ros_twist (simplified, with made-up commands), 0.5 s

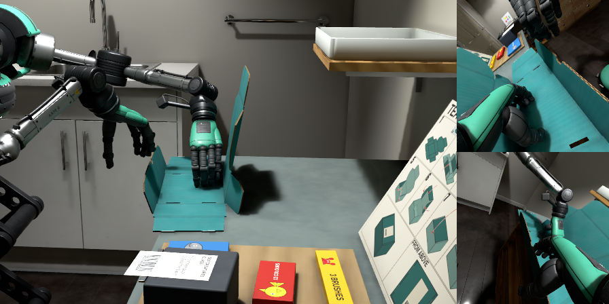R 409 -77 901, 1 10 -100, 58 81 8, 74, tips 15 3 125, 21 91 126, 4 91 126, -12 92 122, -27 92 108. L 566 39 817, 1 0 -100, -5 100 0, 60, tips 15 -12 124, 20 -88 125, 4 -87 124, -13 -90 121, -27 -91 109. Base. Camera 621 -1309 1245, 1 97 -26, 100 -1 1

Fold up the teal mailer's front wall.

right_twist: {linear: {x: 0.052, y: 0.002, z: 0.013}, angular: {x: -0.28, y: 0.57, z: -0.77}}
right_gripper: {position: 0.074}
right_thumb: {thumb_x: 0.000, thumb_y: 0.000, thumb_z: 0.000}
right_index: {index_x: 0.000, index_y: 0.000, index_z: 0.000}
right_middle: {middle_x: 0.000, middle_y: 0.000, middle_z: 0.000}
right_ring: {ring_x: 0.000, ring_y: 0.000, ring_z: 0.000}
right_little: {little_x: 0.000, little_y: 0.000, little_z: 0.000}
left_twist: {linear: {x: 0.000, y: 0.000, z: 0.000}, angular: {x: 0.00, y: 0.00, z: 0.00}}
left_gripper: {position: 0.068}
left_thumb: {thumb_x: 0.000, thumb_y: 0.002, thumb_z: 0.000}
left_index: {index_x: 0.000, index_y: 0.000, index_z: 0.000}
left_middle: {middle_x: 0.000, middle_y: -0.002, middle_z: 0.001}
left_ring: {ring_x: 0.000, ring_y: 0.000, ring_z: 0.000}
left_little: {little_x: 0.000, little_y: 0.000, little_z: 0.000}
cmd_vel: {linear: {x: 0.000, y: 0.000}, angular: {z: 0.000}}
